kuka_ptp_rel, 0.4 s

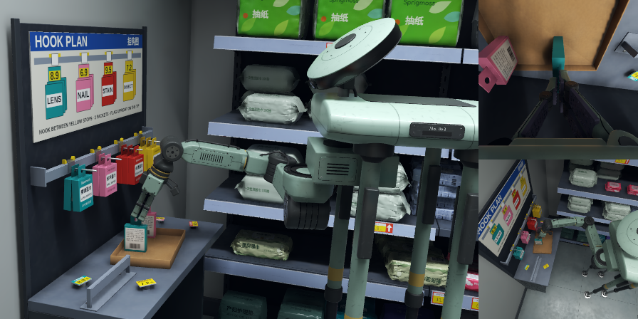R joints 87 91 -80 103 86 -77 19, 728 -299 134, 41 -2 -91, 5 100 0, 2. Torso joints 594. Base. Camera 394 1345 720, 1 -97 -23, -100 -2 5

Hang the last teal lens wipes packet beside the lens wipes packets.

PTP_REL {A1 0.35, A2 1.57, A3 2.83, A4 0.03, A5 2.22, A6 -2.39, A7 -0.12}
GRIP(0.0)
